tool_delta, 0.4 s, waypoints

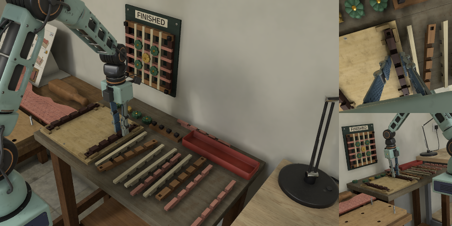R -138 681 932, 7 100 -6, 77 -9 -63, 28. Base. Camera 725, 3 55 84, 100 -5 0

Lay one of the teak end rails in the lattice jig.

R496506480501500501500 B500500500
